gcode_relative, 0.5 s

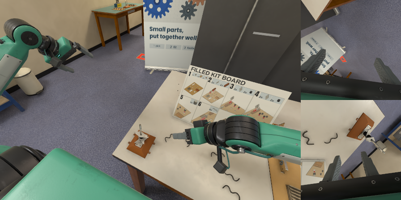R 419 38 941, 15 66 -74, -69 60 40, 46. L 490 550 1095, 65 -6 -76, -54 67 -51, 110. Base. Camera 129 36 1385, 65 30 -70, 42 -91 0

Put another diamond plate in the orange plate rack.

T1 G91 G1 X-19.7 Y105.9 Z-7.9 A-6.5 B-20.4 C33.8 S45.6
T2 G91 G1 X0.0 Y0.4 Z-0.2
